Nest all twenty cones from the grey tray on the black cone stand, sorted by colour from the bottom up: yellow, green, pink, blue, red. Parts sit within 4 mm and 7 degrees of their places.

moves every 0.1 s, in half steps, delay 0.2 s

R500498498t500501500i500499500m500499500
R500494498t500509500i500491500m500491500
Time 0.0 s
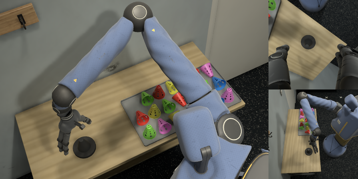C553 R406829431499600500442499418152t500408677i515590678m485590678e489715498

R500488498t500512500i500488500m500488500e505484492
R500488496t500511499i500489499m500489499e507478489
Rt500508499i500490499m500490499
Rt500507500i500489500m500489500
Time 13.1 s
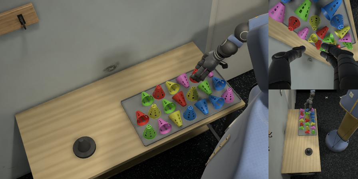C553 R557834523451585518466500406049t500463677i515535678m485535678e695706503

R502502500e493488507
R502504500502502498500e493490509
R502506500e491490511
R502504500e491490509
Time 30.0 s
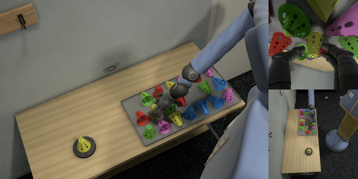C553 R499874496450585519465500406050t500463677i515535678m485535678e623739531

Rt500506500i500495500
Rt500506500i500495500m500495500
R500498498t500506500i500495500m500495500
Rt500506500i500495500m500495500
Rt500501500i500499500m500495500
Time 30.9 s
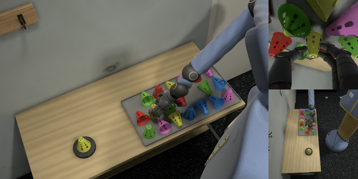C553 R499874496450585519465500406036t500469677i515530678m485525678e623739531

Rt500510497i500494498m500496498
Rt500513497i500492498m500493498
R500494498t500511497i500492498m500493498
R500482498
R500468498i500491498
R500450498
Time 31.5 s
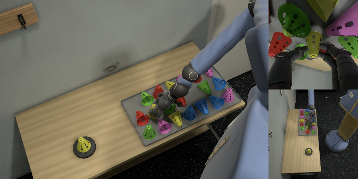C553 R499874496450585519465500406032t500472676i515529678m485524678e623739531

R500436496e515464508
R500428498
R498428498
R498442498
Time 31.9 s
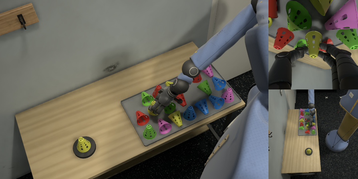C553 R499865496450585519465500406032t500472676i515529678m485524678e626734532

R500458498
R498476498
hold
hold
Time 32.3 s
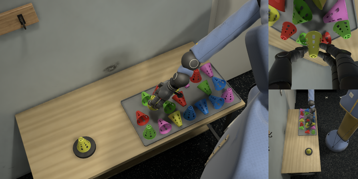C553 R499853496450585519465500406032t500472676i515528678m485524678e629729533

hold
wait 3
R502498496
hold
hold
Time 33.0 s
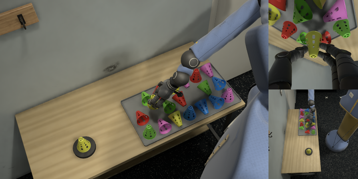C553 R499852496450585519465500406031t500472676i515528678m485524678e628728533

hold
R481486488
R458474477
R433470465e428506510
R418472457e406510510
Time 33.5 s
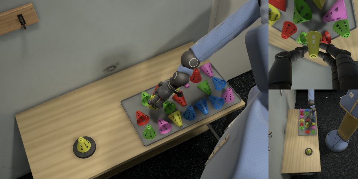C553 R498851495450585519465500406031t500472676i515528678m485524678e627729533

R410474454e395512507
R411476452
R409478452498502498500
R409482452
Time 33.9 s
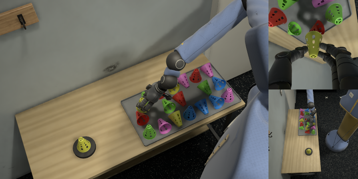C553 R482846487450585518466500406031t500472676i515528678m485524678e609731535

R407482452e383510488
R407486450e383508484
R407488450m500492498e388510478
R407488450500500498500e392514472
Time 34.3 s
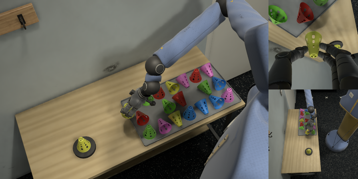C553 R462842477451585518465499406030t500473676i515528678m485523678e584734533

R409490452e395508469
R407492450500502498500
R407494450
R407496450
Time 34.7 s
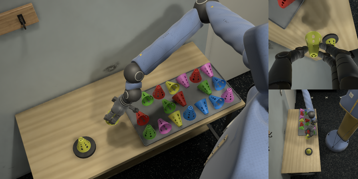C553 R442841467452586518465500406030t500473676i515527678m485523678e560736527

R409500452500500500500e412510456
R411504452498502500500e415508453
R412510454
R422516458500500500500
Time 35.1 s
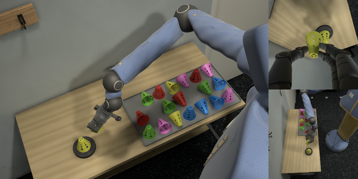C553 R422841456453586518464499407030t500473676i515527678m485523678e538739517

R441520466
R460516476
R483508488
R496500496
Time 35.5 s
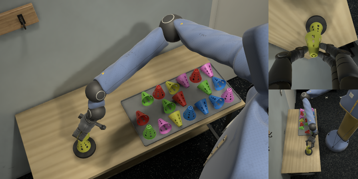C553 R405845448454587517463499407030t500473676i515527678m485523678e523742507

R502498498
hold
R500502496
R500520496
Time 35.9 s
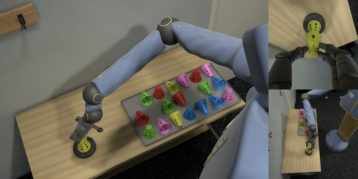C553 R403846446453587517464499407030t500473676i515527678m485523678e522743505

R502540496498500502500e506518497
R504558496
R504564498
R502558496
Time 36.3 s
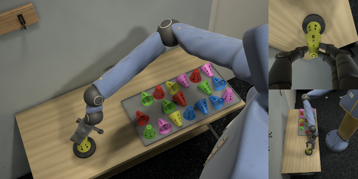C553 R403849446453587517464499407030t500473676i515527678m485523678e522745504

R502544498
R500532498
R502526498e500508496
R502514496
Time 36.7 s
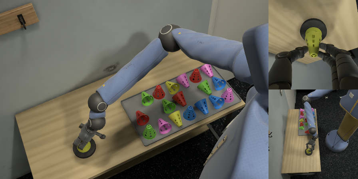C553 R403862446453587517463498407030t500473676i515527678m485523678e523752502

hold
R502500496498500500500
hold
hold
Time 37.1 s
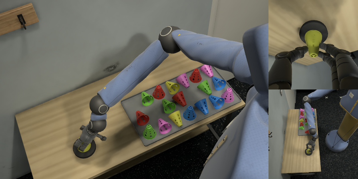C553 R403867446452586516464498407031t500472676i515528678m485523678e523753501

Rt500507498i500494498m500494498
Rt500503499i500498499m500498499
Rt500499500i500501500m500501500
Rt500498500i500502500m500502500
Rt500497500i500503500m500503500
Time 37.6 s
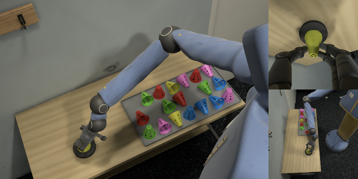C553 R403867446452587516463497407032t500472677i515528678m485523678e523753502

Rt500496500i500504500m500504500
R500496498t500492500i500507500m500512500
Rt500494500i500505500m500510500
hold
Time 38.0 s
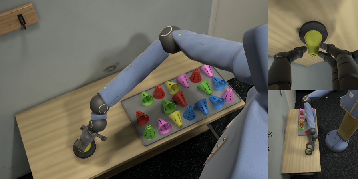C553 R404867446453587516464497407039t500468677i515531678m485527678e524753502

hold
hold
hold
R510476499t500501500m500499500
R525452507
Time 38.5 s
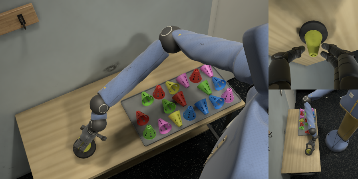C553 R403867446453587516464497407052t500462677i515536678m485536678e524753502

R546440523497504494500
R564442537493508489500e540466542
R575448550488510485500e547462545
R578458559486510480500e552466544
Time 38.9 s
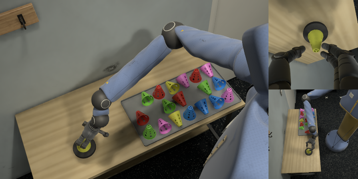C553 R409859448454587515463496407051t500463677i515536678m485536678e528750506

R582470563484512478500e554472540
R582474563484512478500i500499500e556474538
R582478565484512478500e558474536
R582482565484512478500e557476532
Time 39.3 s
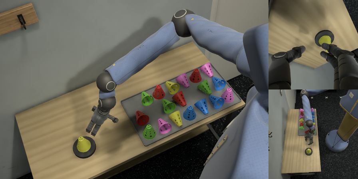C553 R426851461465593510455493411051t500463677i515536678m485536678e539742517

R583488567484514478500e559478530
R583490567484514478500e559480528
R583490567484512478500e556482524
R581492569484512478500e554482522
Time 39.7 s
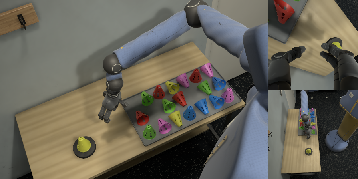C553 R444847475480598501446490417050t500463677i515535678m485536678e553737524

R583494569484512478500
R583496569484512478500e544470519
R583498569484512480500e536460518
R583498569484512480500e530454517
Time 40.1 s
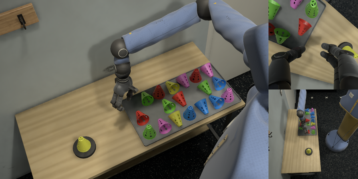C553 R459846488492599492438489422050t500463677i515535678m485536678e566733530

R583502567484512478500e516442516
R581502569484512478500e511444511
R581504571486512480500e507454509
R583508569486512480500e499466506
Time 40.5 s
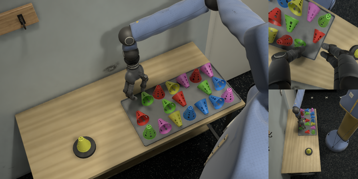C553 R479847505506598480429490430050t500463677i515535678m485536678e573722534

R583512567486512478500e492476501
R581512569484512480500e488488499
R579518567484512480500e474496495
R580524565486512480500e460504494
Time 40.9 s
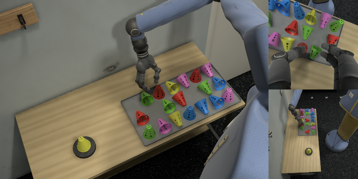C553 R497849520518593468422493438050t500463677i515535678m485536678e576714536

R576530560488510481500e453520489
R569534554490508483500
R552534540
R534528524498502496500
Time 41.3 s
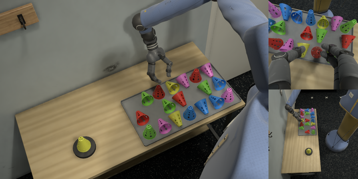C553 R514855535527586455416497445050t500463677i515535678m485536678e571714535

R519514510
hold
hold
hold
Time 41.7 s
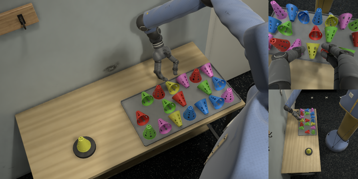C553 R522861542529583452415500448050t500463677i515535678m485536678e568719533

R498516498502502500500
R498538500
R498556498500504500500
R498562498
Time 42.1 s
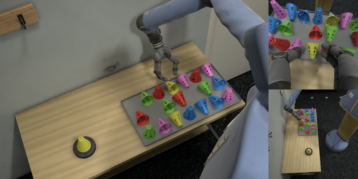C553 R522862542529583452415500448050t500463677i515535678m485536678e568720533

R500556496
R500544496
R502536496
R502528496
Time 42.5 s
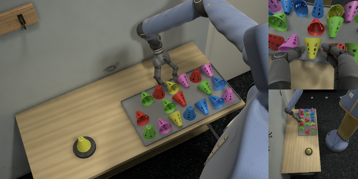C553 R521875542528582451414500450050t500463677i515535678m485536678e562731529

R500514496
R500502498
hold
hold
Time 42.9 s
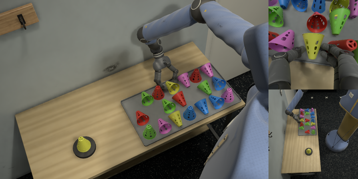C553 R521882542528583451414500450050t500463677i515535678m485536678e560736527

hold
hold
hold
Rt500505500i500496500m500495500
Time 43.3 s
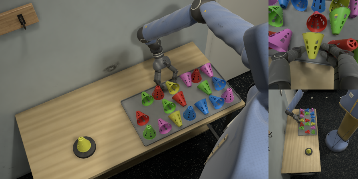C553 R521882542528583452414500450050t500463677i515535678m485536678e560736527

hold
Rt500505500i500496500m500495500
Rt500499500i500501500m500495500
Rt500499500m500495500
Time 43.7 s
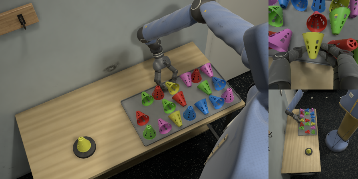C553 R521882542528583452414500450045t500466677i515533678m485532678e560736527

Rm500495500
Rm500495500
Rm500495500
Rm500494500
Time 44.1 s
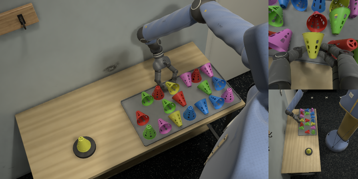C553 R521882542528583452414500450043t500465677i515534678m485527678e560736527

Rt500502499i500499500m500499499
Rt500507498i500496499m500497498
Rt500509498i500494499m500497498
R502486496t500508498m500495498
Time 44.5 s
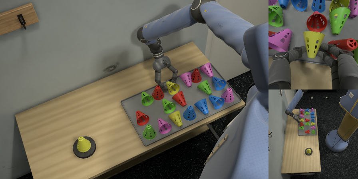C553 R521882542528583452414500450041t500465677i515534678m485523679e560736527

R502466496t500508498i500494499m500494498e502480504
R500440496t500508498i500493499m500493498e509460513
R500416496m500493498
R500414496t500509498
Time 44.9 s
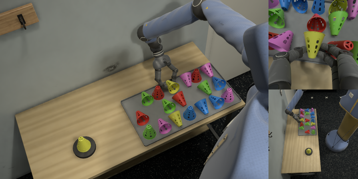C553 R521879542528583452414500450037t500468676i515533678m485523677e561733528

R500428498i500493498m500493498
R502454498
R500478498
hold
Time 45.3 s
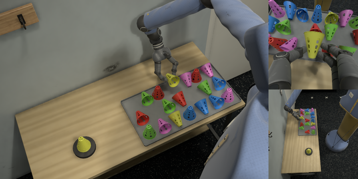C553 R521863542528583452414500450036t500469676i515532678m485523677e569721533

hold
hold
hold
hold
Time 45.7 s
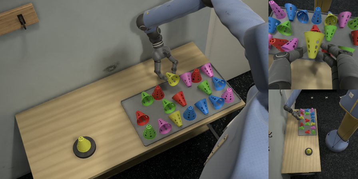C553 R521861542528583452414500450036t500469676i515532678m485522677e569720533

R502496496
R502496496
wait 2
R482486482
R461476466502500502500
R443470450509496509500
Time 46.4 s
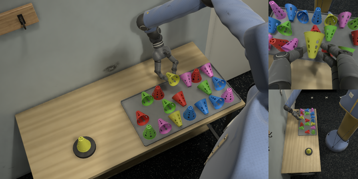C553 R521861542528583452414500450035t500469676i515532678m485522677e569720533

R434470439516492518500e533470510
R430470436522490524500e545468511
R428472438523490529500e547476509
R428476438525490531500e539484508
